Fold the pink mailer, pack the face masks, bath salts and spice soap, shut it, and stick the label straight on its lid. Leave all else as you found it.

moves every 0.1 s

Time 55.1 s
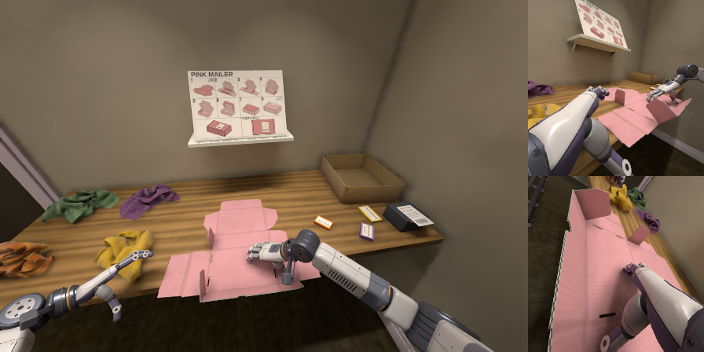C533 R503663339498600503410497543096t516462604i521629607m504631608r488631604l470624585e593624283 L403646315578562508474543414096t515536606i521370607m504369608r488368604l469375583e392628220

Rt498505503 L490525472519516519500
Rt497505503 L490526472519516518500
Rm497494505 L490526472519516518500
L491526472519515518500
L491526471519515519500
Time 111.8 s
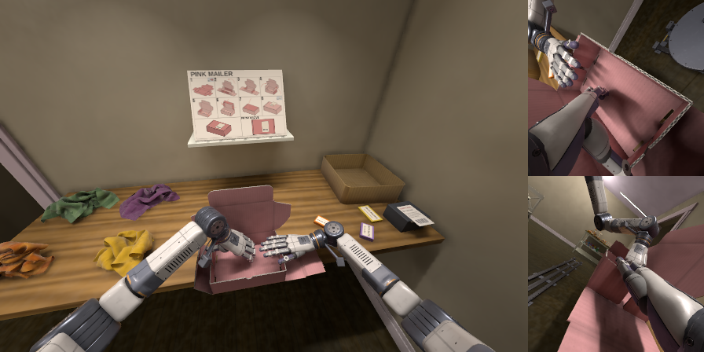C533 R515659343442581486420441488029t555604574i527643597m504653602r482645598l460623586e592624283 L466654346464590523407463499096t515537606i521369606m504369608r487369604l469375583e409614279

R500504499494500499500
R500504498493500499500
R500504498494500499500t501499501
R500504499496500499500 L498507501
L498505501500500501500
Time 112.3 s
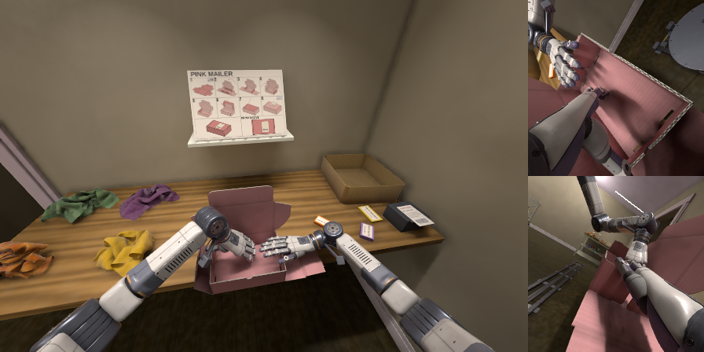C533 R515660342444580479419441493029t556604574i527643597m504653602r482645598l460623585e591624284 L466654346464590523407463499096t515536606i521370607m504369608r487369604l469375583e409614279

L499503501i501505503
L499501501500501501500i501505503
L499499501
L499497501
L500498501500500500500i501501500
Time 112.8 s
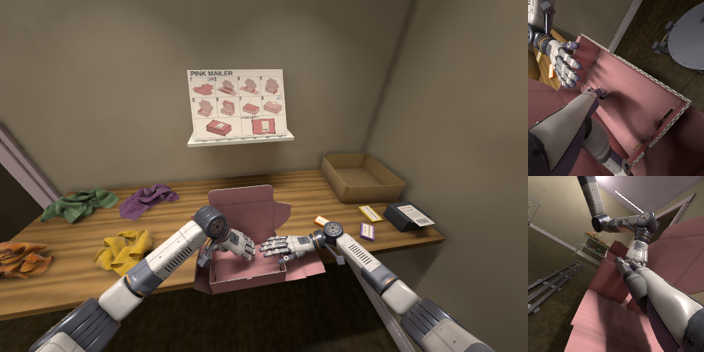C534 R515660342444580479419441493030t557604574i527643597m504653602r482645598l460623585e592624284 L466653346464590523407463500096t515535607i522375610m504369608r487369604l469375583e409614278

Li500497498
Rl500499501 Lt500501499i499496497
L500500500i499496498
hold
Rt499499501l500499501 L501496500t500501499
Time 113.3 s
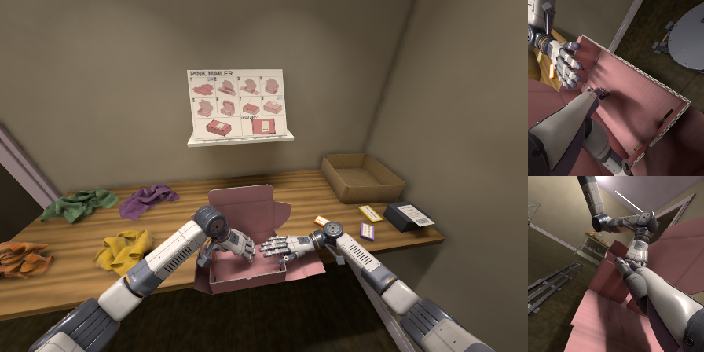C534 R515660342444580479419441493030t557604574i527643597m504653602r482645598l460623585e592624284 L466653346464590523407463500096t515536607i521370607m504369608r487369604l469375583e409614278

L503488500
L505481499
R501503499t501499501 L506479499
Rt500500501 L505483499
Rt503499501
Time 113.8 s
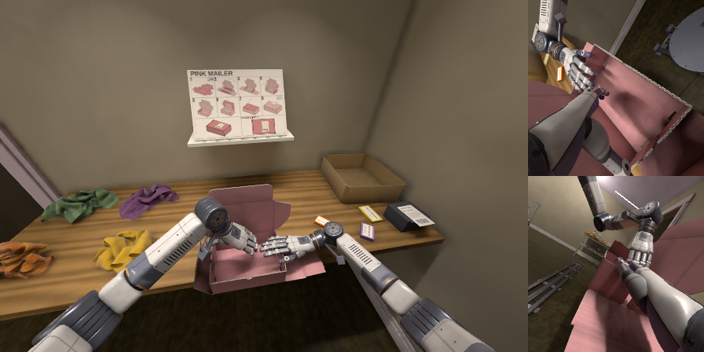C534 R515660341444580479419441493030t556604574i527643597m504653602r482645598l460623585e592624284 L468644345464590523407463500096t515536606i521370607m504369608r487369604l469375583e410611281

Rt501499501
Rt499500501l500499501
hold
Rt498500501l500499502 L500497499t500496504i500507506m500506506r500506506l501504505
Rl500498502 L503481495499499498500t500488509i500513510m500512510r500512510l502510510
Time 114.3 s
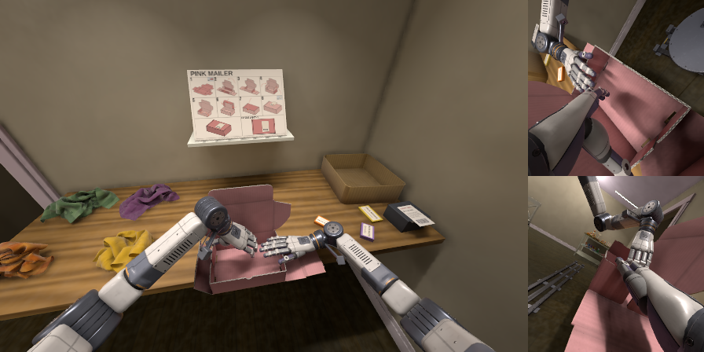C534 R515660341444580479419441493029t555604575i527643597m504653602r482645598l460623585e592624283 L468643345464590523407463500096t515534608i521374610m504372611r487372607l470377586e410611281

Rl500499502 L506463490498497495500t500488509i500513510m500512510r500511509l502510510
L504458487497495489500t500491507i500513509m500513509r500512509l501510509
L499464486495493484500t500495504i500512508m500513508r500511508l501508507
Rt499500500l499499501 L494470487494491481500t500496502i500513506m500513506r500512507l500510508
L493474488493491481500t500496502i500514504m500513503r500513504l500511507
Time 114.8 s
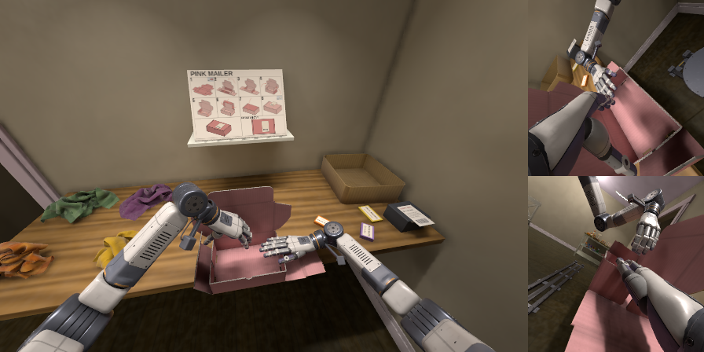C534 R515659342443580480420441492029t554604575i527643597m504653602r482645598l460623585e592624284 L469624338485598514401486491096t515521618i521395624m504394625r487392621l472393601e406611280

Rt499501500l499498501 L493476488493491481500t500495503i500511502m500512501r500513501l500510506
L491478488494491481500t500493504i500511501m500513500r500512500l501508504
L486481488495492481500t500493504i500513500m500513500r500512500l500504502
Rt501499500 L479485488497494480500t500488503i500512500m500512500r500513500l500502501
L470493489500497479500t500489502i500512500m500512500r500512500
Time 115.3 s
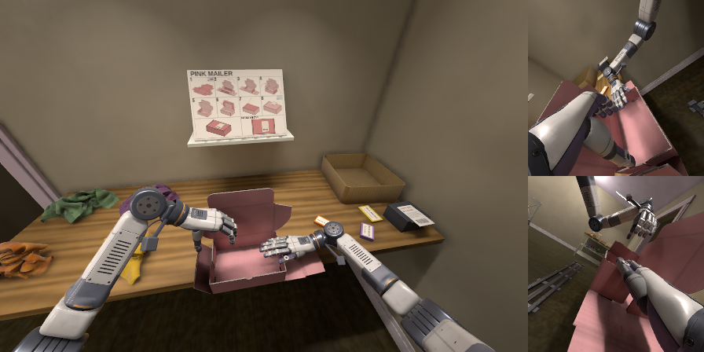C534 R515659342443580480420441492029t554604574i527643597m504653602r482645598l460621587e592624283 L463614331519598506404520478079t515508624i521414625m504414625r487413621l472403606e399616269

Rl499500498 L462499490502498479500t500490501i500513500m500512500r500512500
Rt500500501l499501498 L456504491504499479500t500486500i500512500m500512500r500512500l500498499
Rt502499501l499501497 L454506492504500479500t500487500i500505500m500505500r500505500l500492496
Rt500500501l499501496 L454507492505501479500t500487500i500503500m500504500r500505500e498514464
Rl498502495 L458506493504501480500t500487500
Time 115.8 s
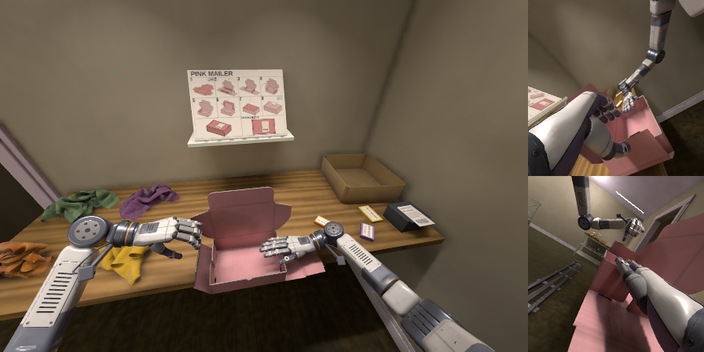C534 R516660341443580480420441492029t556604574i527643597m504653602r482645598l460622585e592624283 L442615326553583514419555481048t515489624i521427625m504426625r487425622l472396602e393623247

Rl499502495 L474505496503500487500t500488500
Rt501499501l499503494 Lt500494500i500504500m500502500l500501500
Rl500501499 Li500501500m500501500l500504502
L501500500t500498500i500502500l500512506
Rt500499501l501499503 L500500500t501487498i500505499m500503500l501522507
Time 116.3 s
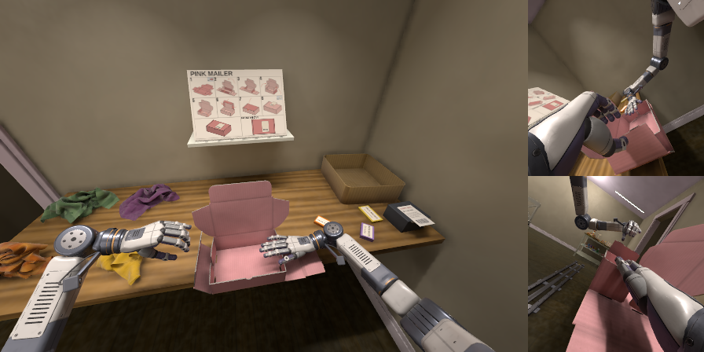C534 R515660341444580479419441493030t557604574i527643597m504653602r482645598l459625580e592624283 L438616325560579515424562482036t515480624i521430625m504428625r487427622l472403606e393625243

Rl501498503 Lt500498500i500501500m500501500l500502501
R500503499t499500501l501498503 L499508501i500497500m500499500l500506502
R500504498498501499500t499500501l501498503 L497524501500500499500l500513500
R500504498497501499500l501498503 L495538501500500497500
R501504498496500499500l501498503 L493542501500500496500
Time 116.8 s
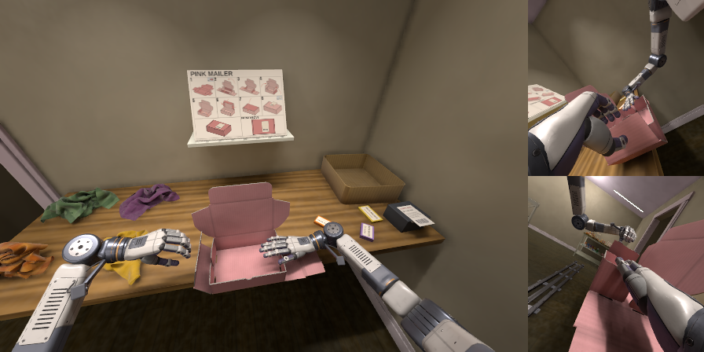C533 R515660341444580478419441494029t556604574i527643597m504653602r482645598l460624582e592624283 L436626325562577515425564482036t515479624i521428625m504428625r487427622l472424609e395627241

R501505498l500498503 L493543501501500497500
R500505498496500499500t499500501l500498503 L493543501501500497500
R500505498l499498503 L495536501
Rl499498504 L497519501500500499500
Rt501499501l498499502
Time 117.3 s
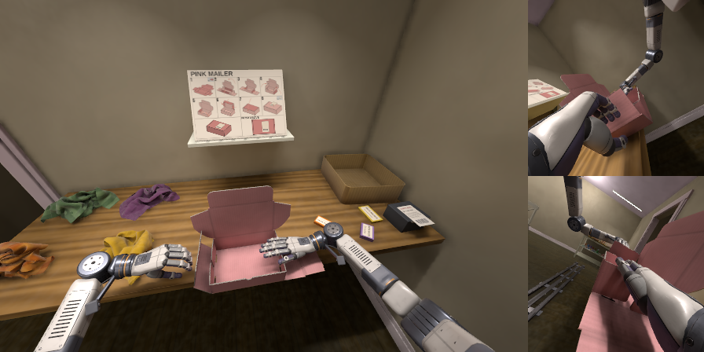C533 R516660340444579476419441495029t555604575i527643597m504653602r482645598l461624584e592624283 L434642325565574516428567483036t515479624i521428625m504428625r487427622l472425609e400631239

Rl498497504
L500500501
Rl498496504
hold
Rl499496504
R500506501499500499500l499499501
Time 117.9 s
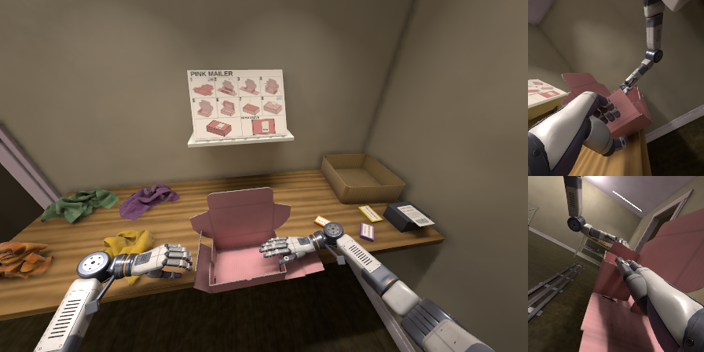C533 R516660340444579476419441495029t556604574i527643597m504653602r482645598l460622587e592624283 L434642325565574516428567483036t515479624i521428625m504428625r487427622l472425609e400631239

R500505502
R500505503500500499500t500499501l499500500
R500505503500500500500
Rl499499500
Rt500499501
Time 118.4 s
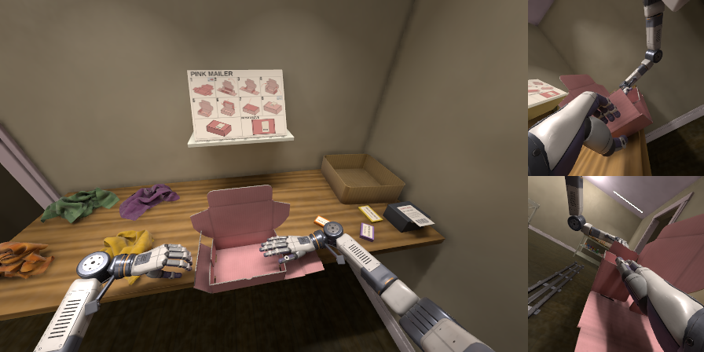C533 R516660342443579478420441494029t556604574i527643597m504653602r482645598l460622585e591624284 L434642325565574516428567483036t515479624i521428625m504428625r487427622l472425609e400631239

Rt499499501
Rl499498502
R500505500499500499500t500499502l499499502
hold
Rl500498502 L501500501
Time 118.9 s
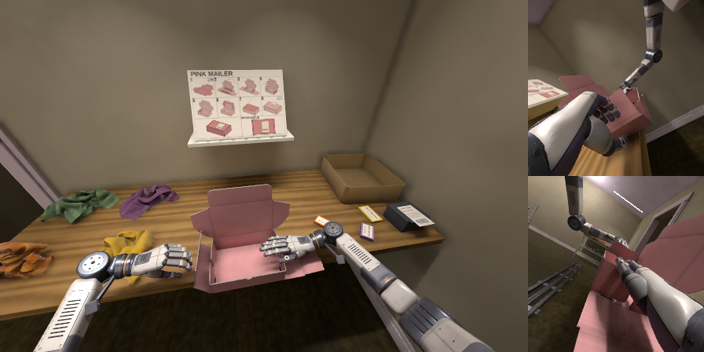C533 R515660342443579478419441494030t555604574i527643597m504653602r482645598l460623585e591624284 L434642325565574516428567483036t515479624i521428625m504428625r487427622l472425609e400631239

Rt498500502l500499502 L510497505500501499500
R499506500499500499500t500499501 L520494508500501498500
Rt499500501 L526492510500502498500
R500506500499500499500l499497503 L527493510500502498500
R500507501l499496504 L527497512500503499500
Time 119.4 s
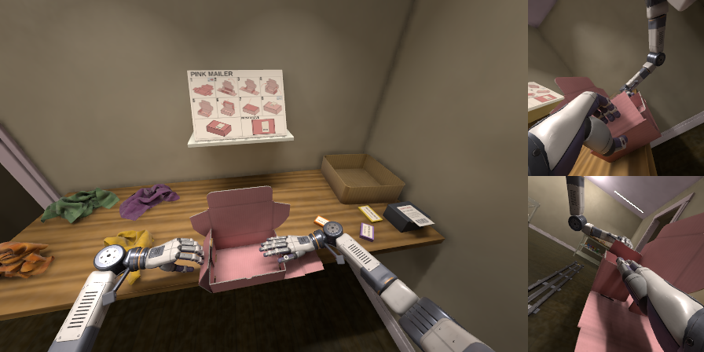C533 R515660342444580479419441493029t554605574i527643597m504653602r482645598l461623585e591624284 L445638329567572515429569485036t515479624i521428625m504428625r487427622l472425609e403632243

R500507501499500499500 L526502512500504499500
Rt501498502l498499501 L517503509
Rl498499500
Rl498499500
Rt501499502
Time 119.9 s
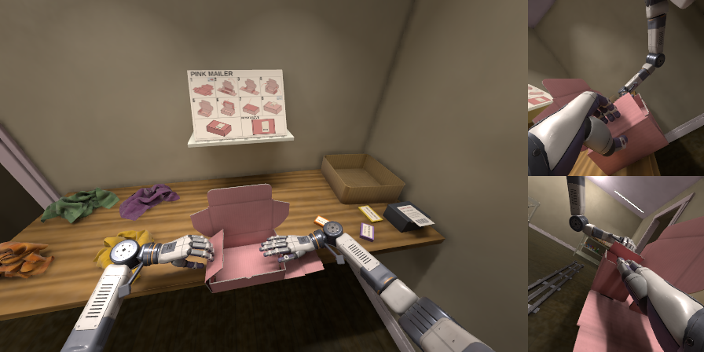C533 R515660342444580479419441493029t553604574i527643597m504653602r482645598l460622585e591624284 L451639331568572512429569487036t515479624i521428625m504428625r487427622l472425609e407632247

Rl499498502
Rl499499501
Rt502498502
Rt503498502 L504503504500500503500
L512508511499500510500
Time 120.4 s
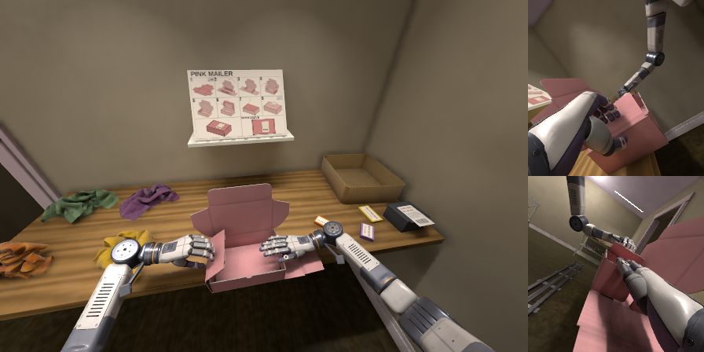C533 R516660343444580479419441493029t555604574i527643597m504653602r482645598l459622585e591624284 L452640333564576512425565487036t515479624i521428625m504428625r487427622l472425609e407632249

Rl500499502 L517511514497500516500
Rt502498502 L514509510496500519500
Rt503497502 L509507505496500520500
Rl500499502 L506506502497499520500m500500501
Rt502498502 L505506502497499520500
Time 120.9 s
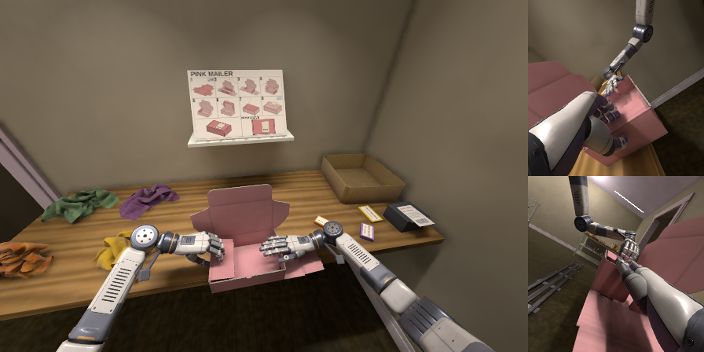C533 R515660343444580479419441493029t555604575i527643597m504653602r482645598l460624584e591624284 L456644335538592508409538483036t515479624i521428625m504428625r487427622l472425609e404629254

Rt501498502 L505508502496500520500
Rt503498501l499497503 L505511502496500520500
Rt502499501 L505512502496500519500
Rt504498501 L504513502496500519500
Rt503498501l498499501 L503513501496500520500
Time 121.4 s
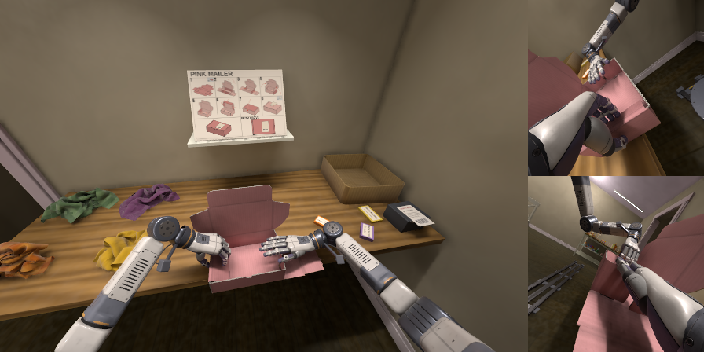C533 R515660342444580479419441493029t555604574i527643597m504653602r482645598l461623585e591624284 L457649336504600501402505482037t515479624i521428625m504427626r487427622l472425609e403624261

L503512501496500520500
Rt501498502 L503511502496500519500
Rl498498502 L502510502497500516500
Rt502498502
hold
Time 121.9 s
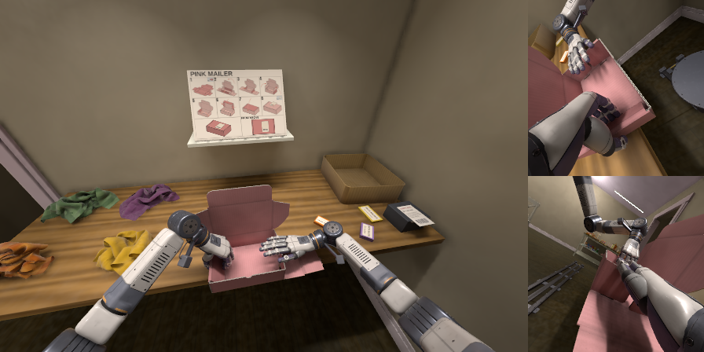C533 R515660342443580479419441493029t554604574i527643597m504653602r482645598l460623585e591624284 L457653336479598496404479482036t515479624i521428625m504427626r487427622l472425609e405621268

Rt504498501l498498502 Lm499501499
hold
Rt503498501 Lt500496500i500499500r500505500l500505500
Rt502499502 L499501501t500495500m501500500
Rt501499502 L497501500r500505500l500506500
